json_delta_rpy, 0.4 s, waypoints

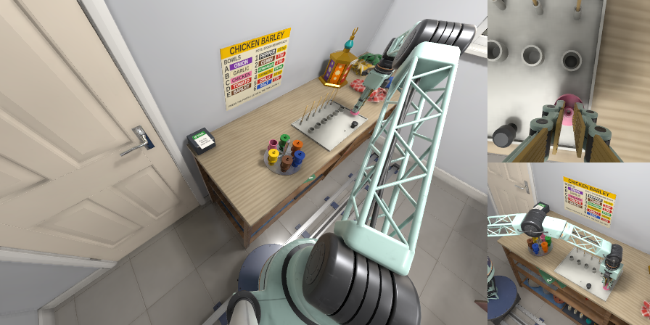R 915 -606 68, 0 0 -100, 57 -82 0, 15. Base. Camera 53 204 736, 58 -4 -82, -7 -100 0

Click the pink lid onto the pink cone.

{"arm": {"position": {"x": -57.8, "y": 122.8, "z": 49.9}, "rotation": {"roll": 0.0, "pitch": 0.3, "yaw": 0.0}, "grip": 0.04}, "base": {"forward": -0.1, "left": 0.1, "turn_left": 0.0}}
